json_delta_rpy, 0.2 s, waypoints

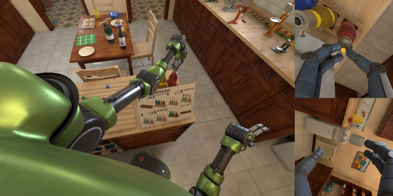R 513 -439 249, 64 -73 -24, 42 7 91, 80, tips 0 -49 145, 12 47 146, -12 48 146. L 800 127 259, -8 1 -100, 88 -46 -8, 7, tips 0 13 145, 12 -14 147, -12 -8 146. Base. Camera 97 30 885, 47 24 -85, 45 -89 0

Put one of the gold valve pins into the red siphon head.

{"right": {"position": {"x": -0.1, "y": 0.0, "z": 0.0}, "grip": 0.64, "thumb": {"thumb_x": 0.0, "thumb_y": -0.6, "thumb_z": 0.0}, "index": {"index_x": 0.0, "index_y": 0.4, "index_z": 0.0}, "middle": {"middle_x": 0.0, "middle_y": 0.8, "middle_z": -0.1}}, "left": {"position": {"x": 0.0, "y": 0.0, "z": 0.1}, "grip": 0.13, "thumb": {"thumb_x": 0.0, "thumb_y": 5.0, "thumb_z": 0.0}, "index": {"index_x": 0.0, "index_y": -3.4, "index_z": -0.7}, "middle": {"middle_x": 0.0, "middle_y": -8.0, "middle_z": 1.0}}, "base": {"forward": 0.0, "left": -0.1, "turn_left": 0.0}}
